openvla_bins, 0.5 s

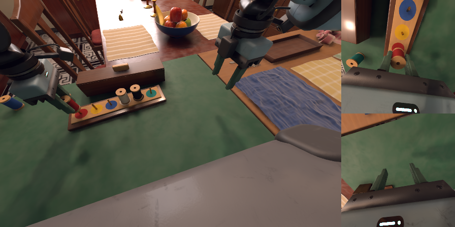R 159 -109 345, -1 54 84, 37 78 -50, 60. L -315 -28 354, 1 54 84, 37 78 -51, 33. Base. Camera 1138, 0 -54 -84

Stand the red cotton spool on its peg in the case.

128 128 128 128 128 128 139 129 133 136 128 128 128 1 128 128 128
